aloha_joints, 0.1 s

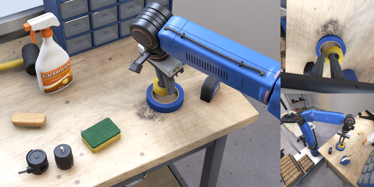R joints 64 -5 94 -13 95 -75, 418 -515 62, -24 -5 -97, 18 -98 0, 17. Camera 915 266 1056, -31 -60 -74, -89 46 0
[1.115, -0.089, 1.640, -0.236, 1.651, -1.307, 0.13]

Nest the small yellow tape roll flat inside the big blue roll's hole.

[1.114, -0.097, 1.660, -0.233, 1.644, -1.303, 0.00]
